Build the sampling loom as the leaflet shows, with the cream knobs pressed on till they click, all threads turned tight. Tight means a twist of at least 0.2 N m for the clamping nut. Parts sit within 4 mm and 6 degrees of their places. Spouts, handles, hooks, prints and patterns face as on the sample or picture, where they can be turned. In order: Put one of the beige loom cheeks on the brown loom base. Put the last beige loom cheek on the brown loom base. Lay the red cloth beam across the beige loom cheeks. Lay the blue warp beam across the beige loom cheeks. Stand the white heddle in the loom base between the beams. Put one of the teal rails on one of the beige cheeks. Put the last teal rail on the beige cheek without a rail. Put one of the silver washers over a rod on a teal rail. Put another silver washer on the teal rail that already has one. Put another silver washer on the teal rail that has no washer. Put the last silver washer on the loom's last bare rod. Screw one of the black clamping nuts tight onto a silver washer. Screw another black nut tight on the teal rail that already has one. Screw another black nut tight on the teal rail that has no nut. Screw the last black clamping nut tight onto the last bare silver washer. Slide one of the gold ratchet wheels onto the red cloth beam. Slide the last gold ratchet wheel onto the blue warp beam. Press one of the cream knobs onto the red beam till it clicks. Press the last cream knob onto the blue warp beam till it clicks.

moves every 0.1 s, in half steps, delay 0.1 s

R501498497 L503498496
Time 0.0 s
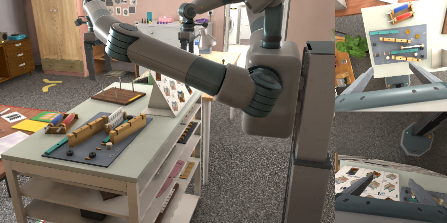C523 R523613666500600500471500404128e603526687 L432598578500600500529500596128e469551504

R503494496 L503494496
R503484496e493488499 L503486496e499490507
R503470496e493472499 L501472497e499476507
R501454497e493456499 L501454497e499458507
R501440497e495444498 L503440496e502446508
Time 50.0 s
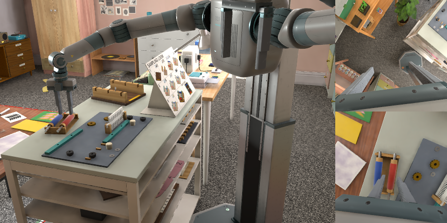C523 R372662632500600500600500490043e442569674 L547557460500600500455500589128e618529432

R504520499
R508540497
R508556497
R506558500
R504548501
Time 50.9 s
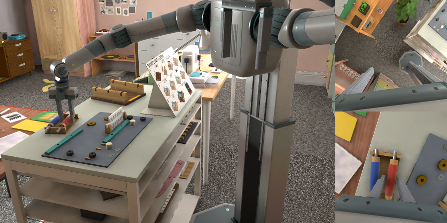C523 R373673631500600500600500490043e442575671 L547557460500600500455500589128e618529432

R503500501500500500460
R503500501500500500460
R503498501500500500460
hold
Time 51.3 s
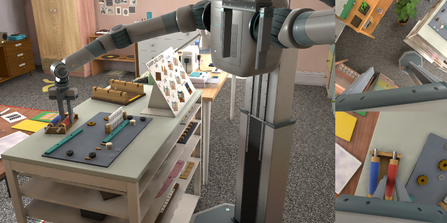C523 R373673631500600500600500490028e442575670 L547557460500600500455500589128e618529432

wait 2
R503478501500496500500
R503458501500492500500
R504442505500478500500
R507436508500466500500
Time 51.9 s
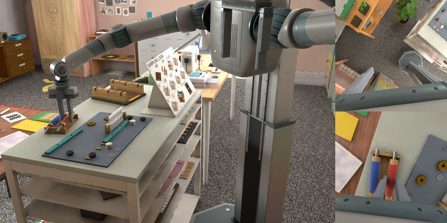C523 R372670631500600500600500493028e442574671 L547557460500600500455500589128e618529432

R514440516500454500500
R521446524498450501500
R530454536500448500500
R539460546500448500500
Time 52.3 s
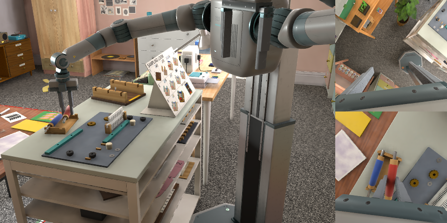C523 R374662633500600500599500515029e443569677 L547557460500600500455500589128e618529432

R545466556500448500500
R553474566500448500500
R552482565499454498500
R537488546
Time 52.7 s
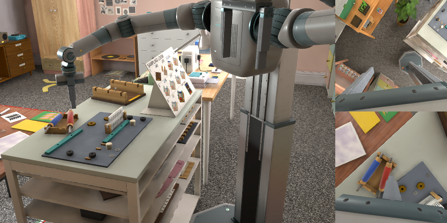C523 R381657642499600501591501542000e447565688 L547557460500600500455500589128e618529432

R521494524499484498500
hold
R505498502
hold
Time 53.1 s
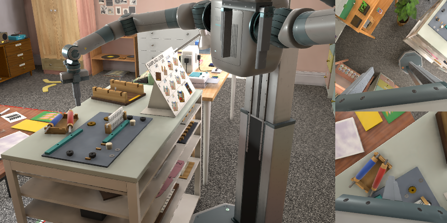C523 R384656646500600500586500551000e450564695 L547557460500600500455500589128e618529432

hold
R502498499500502500540
R495500491503506501540
R488504479508512504540
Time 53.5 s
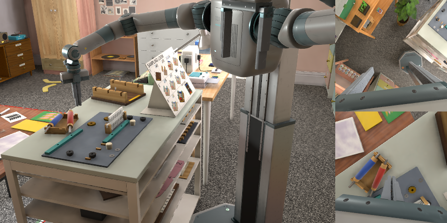C523 R384656646500600500586500550019e450564695 L547557460500600500455500589128e618529432

R479506465512522504512
R473510452515530507500
R469510447518534509500
R468510445518534509500
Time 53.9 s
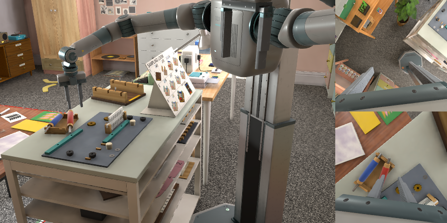C523 R381658641498600506592499540046e447565689 L547557460500600500455500589128e618529432

R473508452515530507500
R479506463513524506500
R488504477
R494500489505508502500
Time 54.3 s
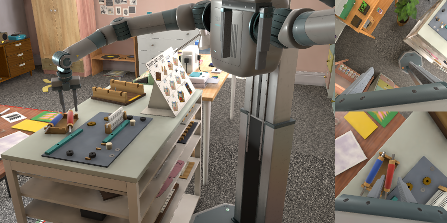C523 R377659634496599515597500525046e442567677 L547557460500600500455500589128e618529432

hold
hold
hold
hold
hold
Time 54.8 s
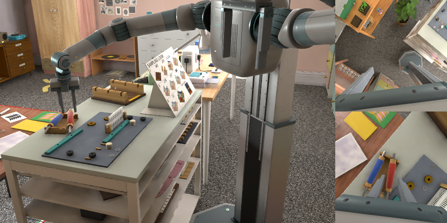C523 R376659633496599516597500523046e441567674 L547557460500600500455500589128e618529432

hold
R501514502498500501500
R499532504497500499500
R499550509
R499560511
R499556511
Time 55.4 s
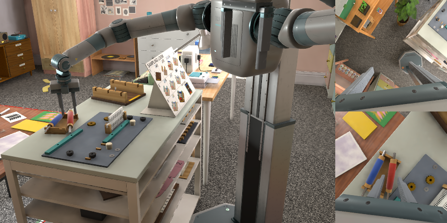C523 R376663633496599515597500523046e442569673 L547557460500600500455500589128e618529432

R501548508
R500534506
R501522504
R501512504
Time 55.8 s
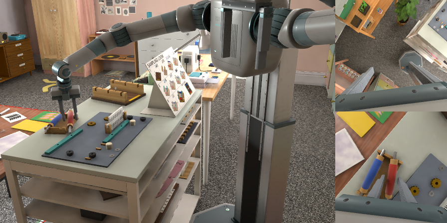C523 R375671634497599515597500523046e442573671 L547557460500600500455500589128e618529432

hold
hold
R503500501498500501460
R503498501498500501460
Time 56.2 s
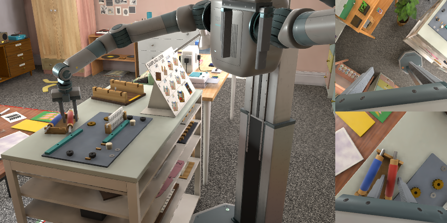C523 R375673635497599515597500523046e442574671 L547557460500600500455500589128e618529432

R503498501500500500469
hold
hold
hold
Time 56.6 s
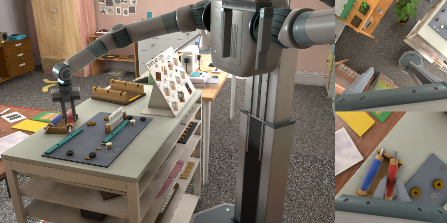C523 R375673635497599515597500523028e442574671 L547557460500600500455500589128e618529432

R503478501500498500500
R503458501500494500500
R504440505500480500500
R508436510499466498500
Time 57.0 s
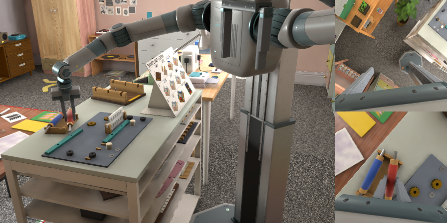C523 R375670635496599515597500525028e442573672 L547557460500600500455500589128e618529432

R517438518499456496500
R522444528499452496500
R533452541498450494500
R542460555498448494500
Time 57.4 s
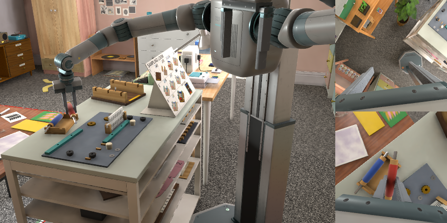C523 R377661637494599514589499545028e443568679 L547557460500600500455500589128e618529432

R551466569498448494500
R561474578499450496500e544470595
R564480581499450496500
R564484581501450496500
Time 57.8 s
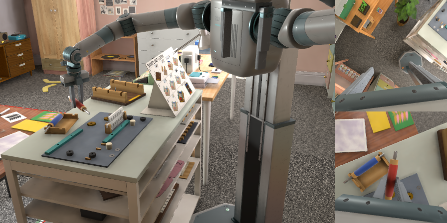C523 R385657647493599512574497568028e449564692 L547557460500600500455500589128e618529432

R564486580500448494500
R564486580500448494500
R564488580498448494500
R564488580499448496500
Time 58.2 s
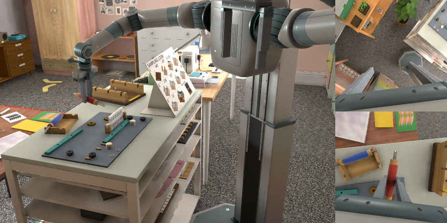C523 R394655659493599510552495585028e457560706 L547557460500600500455500589128e618529432

R564488580499448496500
R564488580501448496500
R564488580501448496500
R564488580500446494500
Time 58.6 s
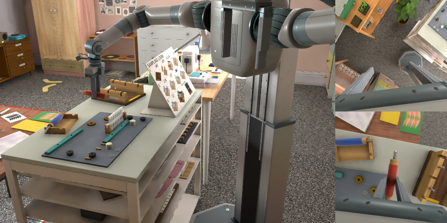C523 R403653672492599507527495596028e467557719 L547557460500600500455500589128e618529432

R564488580498446494500
R564486580498446494500
R563486578499448496500
R564486580499448496500
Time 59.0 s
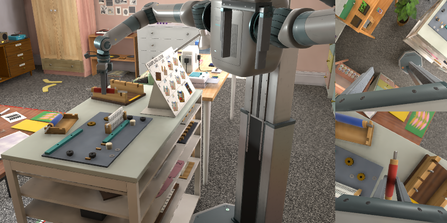C523 R412652684493600505499495600028e478554728 L547557460500600500455500589128e618529432

R564488580501448496500
R564488580501448496500
R564488580501448496500
R564488580498448494500e573480538
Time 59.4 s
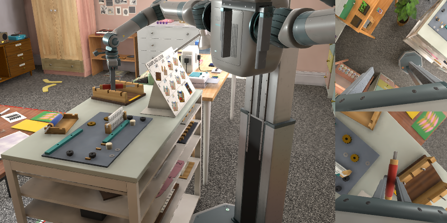C523 R422651696494600503471496596028e490550736 L547557460500600500455500589128e617529432

R567488583498448494500e576480537
R569488584498448494500e579482534
R569492584499450496500e578482530
R565498579501450496500
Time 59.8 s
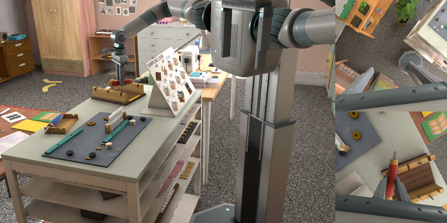C523 R431649708497600501446497584028e502547742 L547557460500600500455500589128e617529432

R558508571501450496500
R548514560501450496500
R537524544501450496500
R528530531499450496500
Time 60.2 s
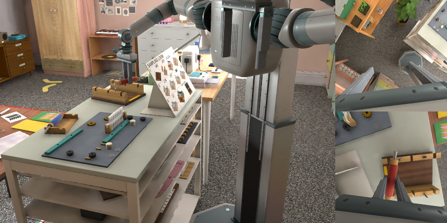C523 R440651719499600500426499568028e511544745 L547557460500600500455500589128e617529432

R517532519499460498500
R510530511499472498500
R506524504500484500500
R503518501
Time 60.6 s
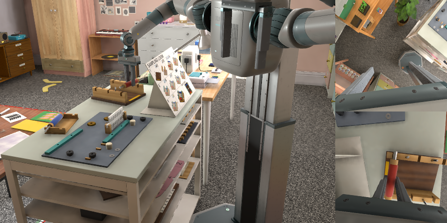C523 R442656722500600499414501551028e511544745 L547557460500600500455500589128e617529432

hold
hold
hold
hold
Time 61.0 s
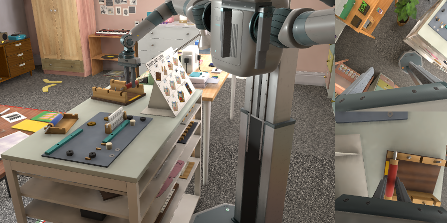C523 R442658722500600500413500549028e510544745 L547557460500600500455500589128e617529432

hold
hold
R503496497
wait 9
R502498499
R500502500
R500508500
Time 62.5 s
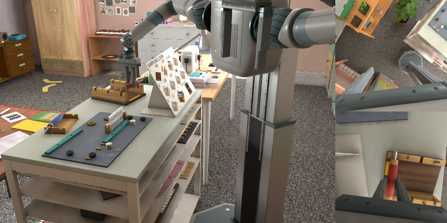C523 R442658722500600500413500549028e510544745 L547557460500600500455500589128e617529432

R500512500
R503512501
R503512501
R504512501
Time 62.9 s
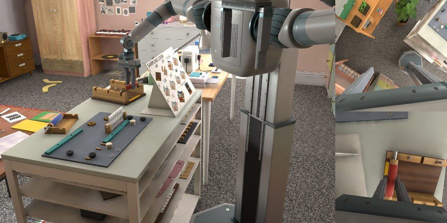C523 R442660722500600499413500549028e509545744 L547557460500600500455500589128e617529432

R502512499
R502512499
R502512499
R502512499
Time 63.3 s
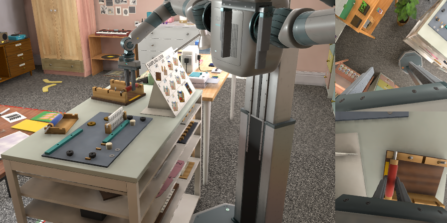C523 R442663722500600499413500549028e508545744 L547557460500600500455500589128e617529432

R504512499
R502512499
R502512499
R502510499
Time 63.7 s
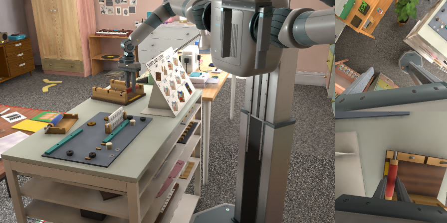C523 R442665722500600500413500549028e506546743 L547557460500600500455500589128e617529432

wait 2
R502498499500500500500
hold
R502498499
hold
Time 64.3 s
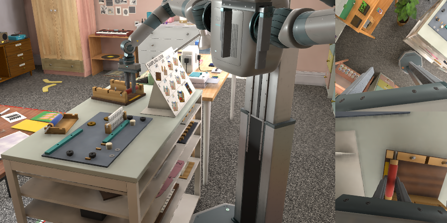C523 R442666722500600500413500549028e505546743 L547557460500600500455500589128e617529432

R502500499500500500513
hold
hold
hold
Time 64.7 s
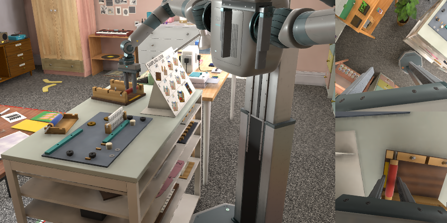C523 R442667722501600500413500549041e505546743 L547557460500600500455500589128e617529432

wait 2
R502476499500502500500
R502456499498508501500e527496510
R499438496498522501500e534494512
R497432492496536501500
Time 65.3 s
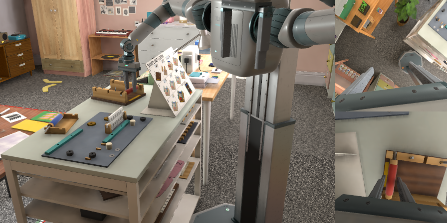C523 R442663722501600500414501551041e506546743 L547557460500600500455500589128e617529432

R490436484496546501500
R481442477496550501500
R469450466496552501500
R462460458498552501500
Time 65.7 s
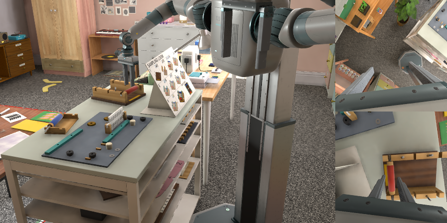C523 R440654720500600498428501569041e511545745 L547557460500600500455500589128e617529432

R452470447498552501500
R445478439496552501500
R438486432496552501500
R435492429496552501500
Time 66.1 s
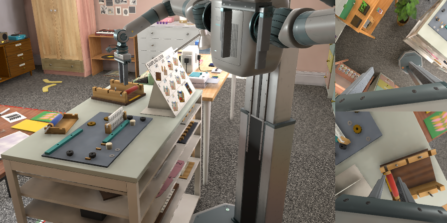C523 R432649712499600497449502586041e506546743 L547557460500600500455500589128e617529432

R434496426496552501500
R434498426497552503500
R434500426497554503500
R432500426497554503500
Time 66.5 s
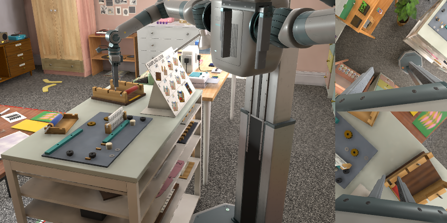C523 R422649701497600495475504597041e496548739 L547557460500600500455500589128e617529432

R432500426496554501500
R434500426496552501500
R434500426496552501500
R432500426496554501500
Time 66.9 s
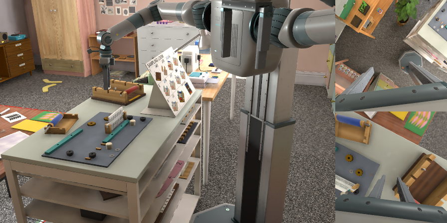C523 R412649690495600495503505600041e486551734 L547557460500600500455500589128e617529432

R432500426497554503500e429514448
R433500428497554503500
R432498426497554503500
R433498428496554501500
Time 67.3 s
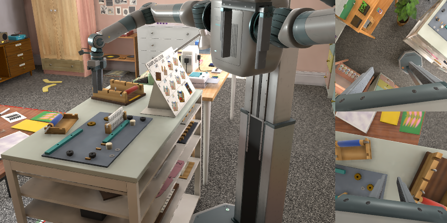C523 R401650679493600495531507595041e475554726 L547557460500600500455500589128e618529432

R432498426496552501500
R433500428496552501500
R433500428497552503500
R435500427497554503500
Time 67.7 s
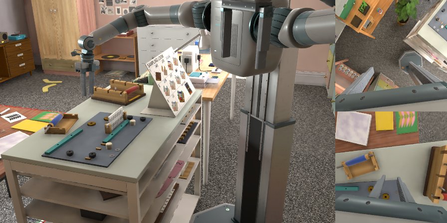C523 R390650667491599495556509583041e466556717 L547557460500600500455500589128e618529432

R435500427497554503500
R435500427496554501500e438510418
R433500428496554501500
R432500426497554503500
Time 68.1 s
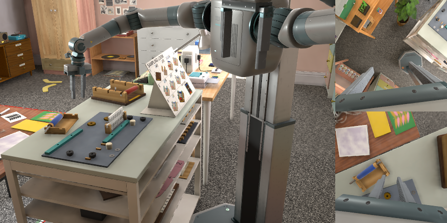C523 R380651657489599496577511563041e457559706 L547557460500600500455500589128e618529432

R430500425497552503500
R429502423499550503500
R430506425497550503500
R435510427497550503500
